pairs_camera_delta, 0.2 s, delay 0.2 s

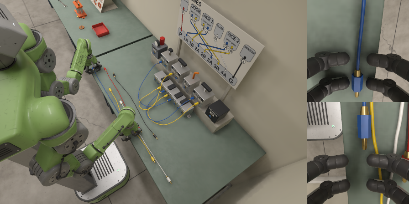R -137 203 1106, -2 53 85, 85 -44 30, 21, tips 19 -18 130, 18 19 131, -18 19 131, -18 -18 130. L -457 -240 1390, -2 53 85, -85 44 -30, 20, tips 18 18 130, 18 -18 130, -18 -18 131, -18 19 130. Base. Camera 1049, 2 -54 -84

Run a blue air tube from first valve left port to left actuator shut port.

R: position x=+8 y=+0 z=+6 rotation rx=-0.4 ry=+0.2 rz=-0.2 grip=+1 thumb thumb_x=+0 thumb_y=+0 thumb_z=+0 index index_x=+0 index_y=+0 index_z=+0 middle middle_x=+0 middle_y=+0 middle_z=+0 ring ring_x=+0 ring_y=-1 ring_z=+1 | L: position x=-1 y=+3 z=+2 rotation rx=-0.3 ry=-0.1 rz=+0.0 grip=+3 thumb thumb_x=+1 thumb_y=+2 thumb_z=+2 index index_x=+0 index_y=-1 index_z=+1 middle middle_x=+0 middle_y=+0 middle_z=+0 ring ring_x=+0 ring_y=+1 ring_z=+1 | base forward=+0 left=+0 turn_left=+0.0
